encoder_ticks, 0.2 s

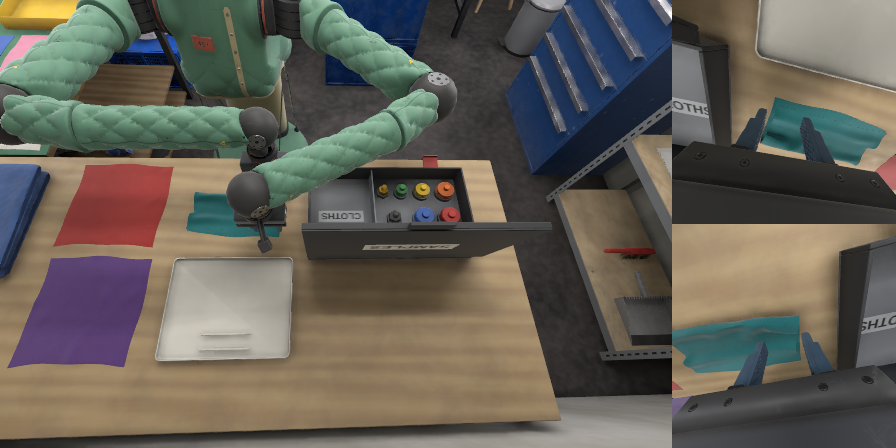R joints 101 12 -92 105 93 -87 94, 642 186 81, 12 0 -99, 0 100 0, 48. L joints 98 44 -91 103 102 -97 -120, 755 187 82, -12 0 -99, 0 -100 0, 48. Torso joints 441. Base. Camera 1092 320 825, -42 5 -91, 2 100 4
3200,2181,997,3247,3107,1053,3113,48,3159,2548,1015,3218,3207,947,678,48,441,0,0,2048

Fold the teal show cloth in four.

3197,2181,997,3246,3108,1054,3114,48,3159,2549,1015,3218,3207,947,678,48,441,0,0,2048
